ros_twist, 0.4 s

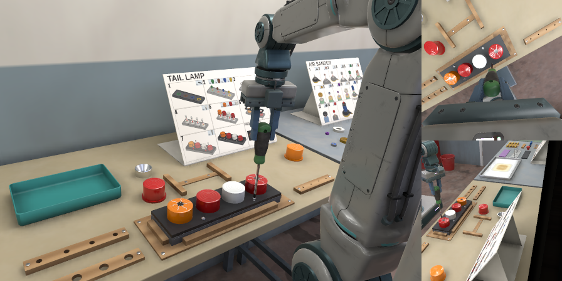R 370 -120 1076, 0 0 -100, -43 -90 0, 31. Base. Camera -117 388 1351, 74 -55 -40, -57 -82 6

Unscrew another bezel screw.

twist: {linear: {x: 0.000, y: -0.003, z: 0.000}, angular: {x: -0.01, y: 0.03, z: 2.20}}
gripper: {position: 0.000}
cmd_vel: {linear: {x: 0.000, y: 0.000}, angular: {z: 0.000}}
